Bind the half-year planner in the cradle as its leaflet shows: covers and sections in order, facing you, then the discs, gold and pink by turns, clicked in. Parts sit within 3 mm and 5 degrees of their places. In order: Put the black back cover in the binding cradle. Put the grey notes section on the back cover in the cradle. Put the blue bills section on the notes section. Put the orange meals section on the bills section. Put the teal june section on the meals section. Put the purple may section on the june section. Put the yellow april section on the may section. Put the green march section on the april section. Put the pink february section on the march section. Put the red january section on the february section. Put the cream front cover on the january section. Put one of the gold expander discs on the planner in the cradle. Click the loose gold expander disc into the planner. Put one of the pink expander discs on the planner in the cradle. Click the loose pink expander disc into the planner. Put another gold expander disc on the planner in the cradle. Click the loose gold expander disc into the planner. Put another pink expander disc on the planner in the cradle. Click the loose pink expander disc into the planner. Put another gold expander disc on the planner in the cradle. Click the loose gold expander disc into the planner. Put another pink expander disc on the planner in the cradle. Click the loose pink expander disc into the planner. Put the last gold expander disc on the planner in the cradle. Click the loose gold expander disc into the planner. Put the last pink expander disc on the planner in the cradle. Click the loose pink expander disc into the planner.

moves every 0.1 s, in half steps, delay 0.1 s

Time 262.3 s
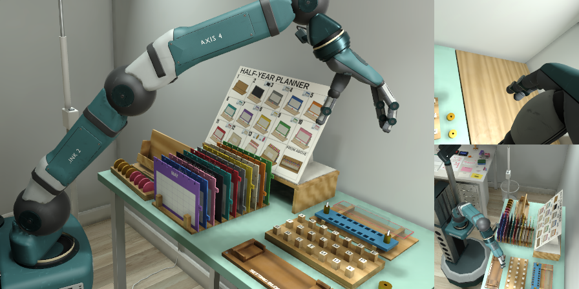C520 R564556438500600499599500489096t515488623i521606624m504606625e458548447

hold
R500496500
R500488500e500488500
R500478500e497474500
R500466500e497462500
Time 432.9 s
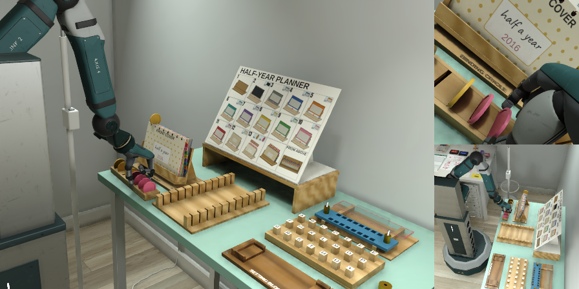C520 R445643551498600502581500559027t515517625i516575626m506543574e405506514

Rt500503499i500496499
Rt500508499i500492498m500500498
Rt501512498i501490497m500500497
R500496500i501490498m500500497
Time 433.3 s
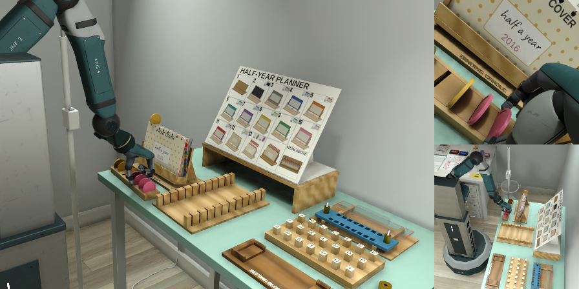C520 R445643551498600502581500559026t515517624i515573626m507543573e405506514

R500490500t500512498i501489498m500500497
R500484500m500500497
R498480499m500500497
R500472500
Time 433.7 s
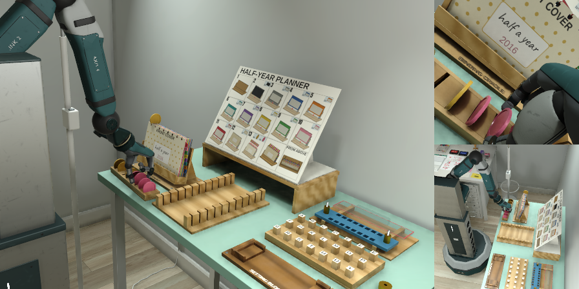C520 R445641551498600502581500559024t515519624i515572625m507543569e404505514

R500466500m500500497
R500462500
R500462500
R500476500m500501497
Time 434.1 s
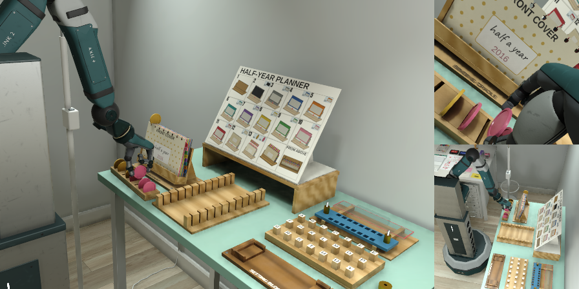C520 R445634551499600502581500559024t515519624i515572625m507543566e399500510

hold
hold
hold
R504474517497498503500
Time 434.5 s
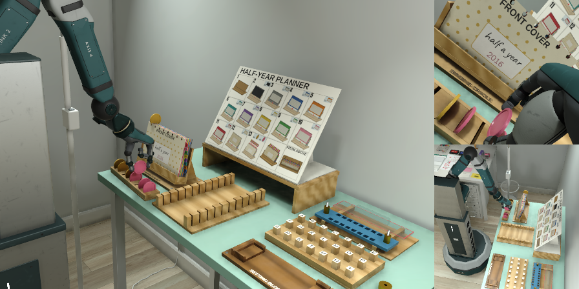C520 R445632551498600502581500559025t515519624i515572625m507544563e397498508

R509448532496498507500
R511428545494496510500
R513420552491496513500
R513414554491496513500
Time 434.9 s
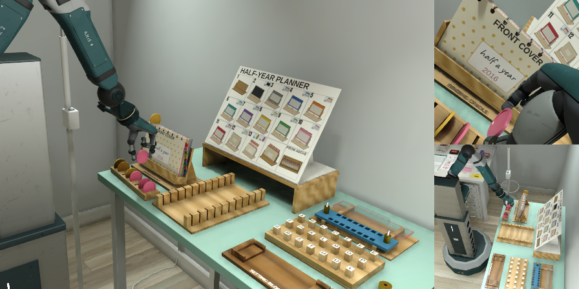C520 R447622557494600499579506561025t515519624i515572625m507544563e392495506

R514416557491496513500
R516430567488496516500
R521446579486496519500
R523472592484498521500
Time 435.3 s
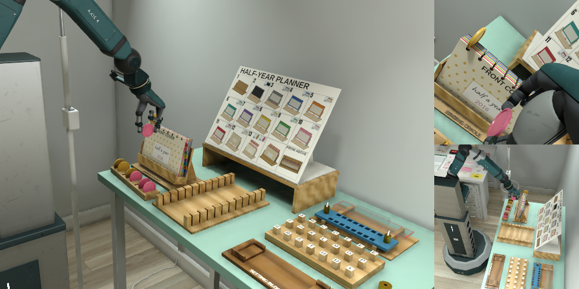C520 R450605569483598491576519562025t515519624i515572625m507544563e388493506

R525492599482498521500
R524504603480498523500
R522508596480498520500
R513514564487498512500
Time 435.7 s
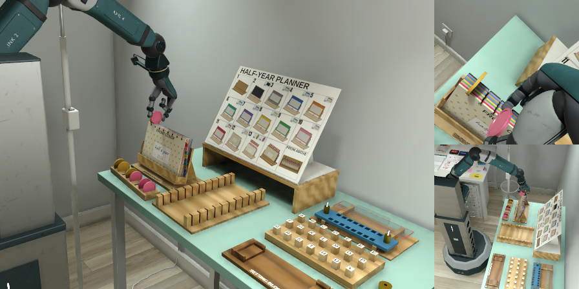C520 R455601589468592478570539559025t515519624i515572625m507544563e398506521

R505516528
R498508506500500500500
hold
hold
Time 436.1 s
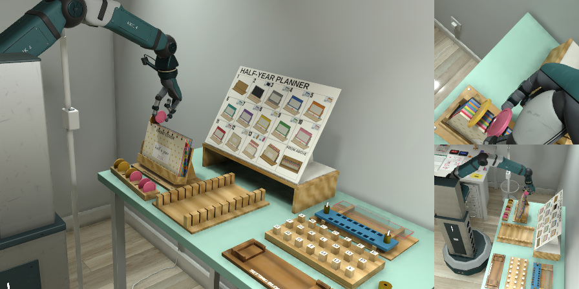C520 R456604597462588472567547557025t515519624i515572625m507544563e403516529

R502500501
hold
hold
R500504497
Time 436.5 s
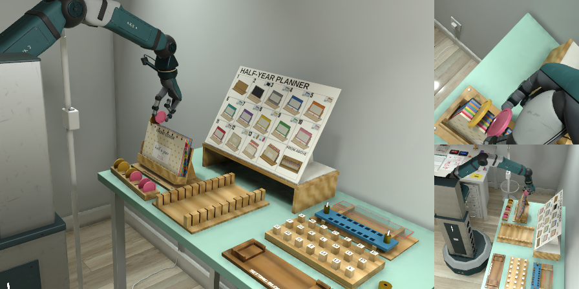C520 R456604597463588472567547557025t515519624i515572625m507544563e403516529

R498508496
R498508496
R498508499
R500508500
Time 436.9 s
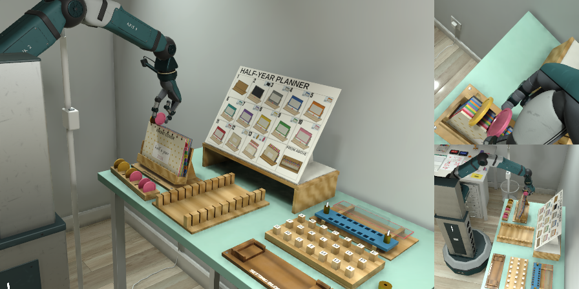C520 R456605597463588472567547557025t515519624i515572625m507544563e403516529

R498508499
hold
hold
hold
R500502500t500508499i501492499m500501500
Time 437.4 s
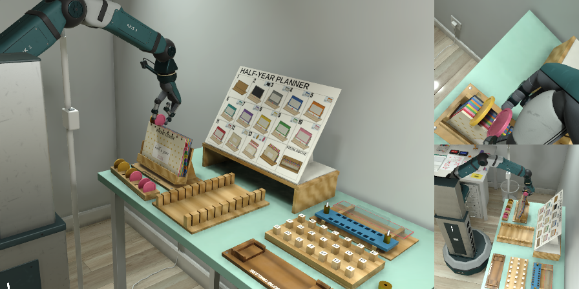C520 R456607597463588472567547557025t515519624i515572625m507544563e403516529

R498506499t500503500i500497500m500501500
R498506499t500499500i500501500m500499500
Rt500497500i500503500m500499500
Rt500496500i500504500
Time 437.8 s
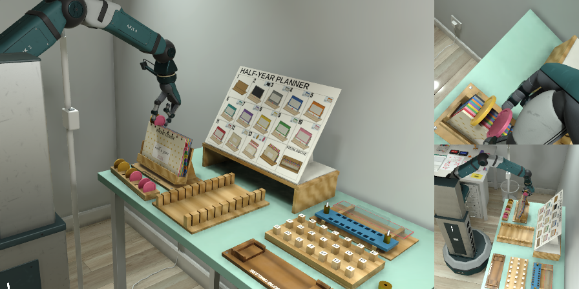C520 R455608596463588472567547557027t515517624i515574626m507544563e403517529

R500500500501500498500
R498498499511502491500t500499500i500503500m500500503
R498494496520504483500m500500506
R495492493526504480500m500499507
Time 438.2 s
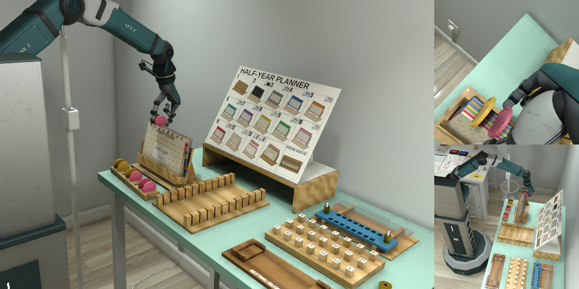C520 R456608597466591477570541559032t515514624i515578626m507544565e402515528

R497492495523502480500m500500506
R497488497515500486500m500500505
R498484499t501506500i501493500m500500504
R498480499t501502500i501498500
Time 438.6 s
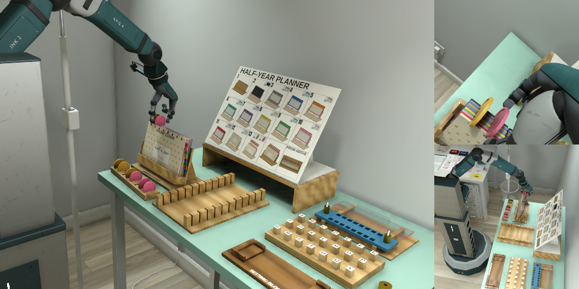C520 R455606596477597490574524563031t515515624i515578626m507543572e397506522

R500482500t501507499i501493499m499500500
R502488501t500504500i500494500m500500501
R503496503t500504500i500495500
R505502504t499503500i499496500m500500501
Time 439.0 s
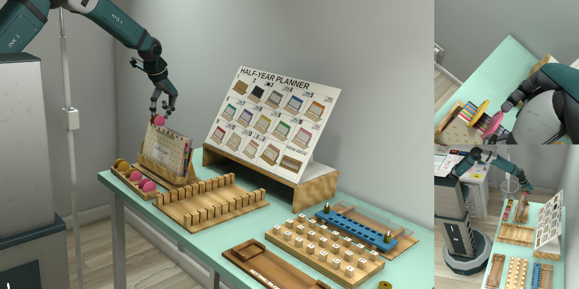C520 R455603596477597490574524563021t515521624i516571625m506543574e396505521

R505504504t500503500i500497500
R502508501t500504500
R498512499t500501500i500499500
R497514497t500505499i500494498m500500499
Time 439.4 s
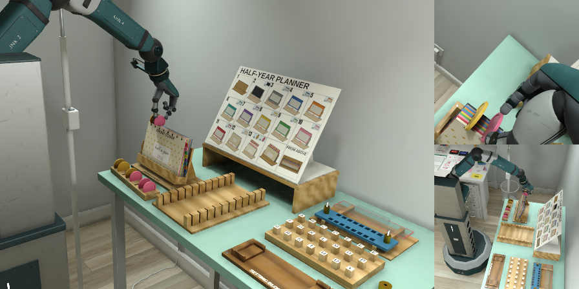C520 R456604597477597490574524563017t515524624i515568626m506543574e397506522

R497516497i500493498m500500497
R497516497
Rt501507499m500500497
Rm500500497
hold
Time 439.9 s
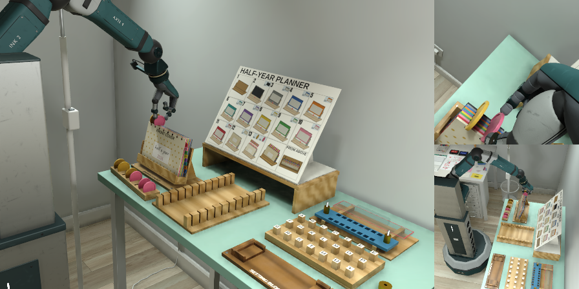C520 R456604597478597491574523563017t515523624i515567625m506543572e397506522

R497512497
R498502499
R502488501t500505499i501496499
R503476503t500501500i500499500
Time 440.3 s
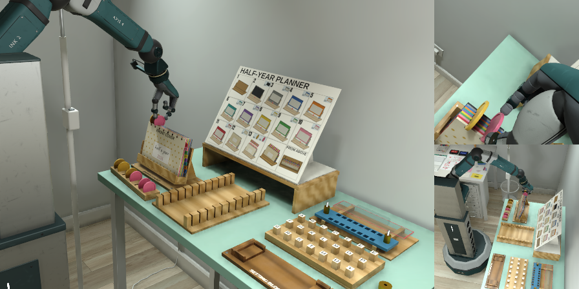C520 R456604597477597490574524563017t515524624i515567625m506543569e397506522

R501466498t500497500i500502500
R487466478504502498500t499487501i499513501m500500502
R473472455508504494500t500487501i500515501
R460484430511504491500m500500502
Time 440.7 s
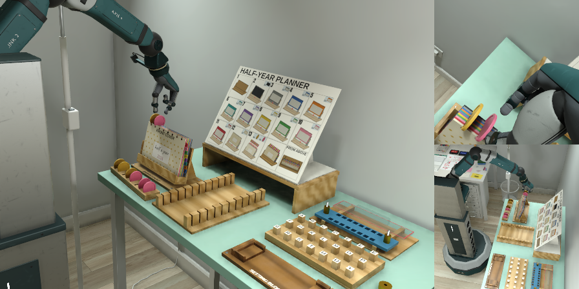C520 R456598595478597491575523562019t515522624i515569625m506543570e395503519

R452496418512504489500t500496500m500500503
R452520421512504489500i500502500
R460544430509504492500
R470568447505502494500m500501501
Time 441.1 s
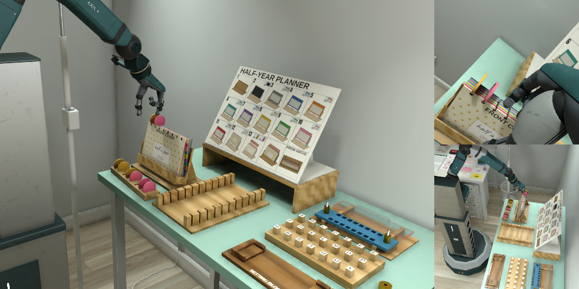C520 R446598580485599501578511562034t515513625i515580625m506543573e385492506

R476584460504502495500
R479592466504502495500
R481592467504502495500
R482592466504502495500
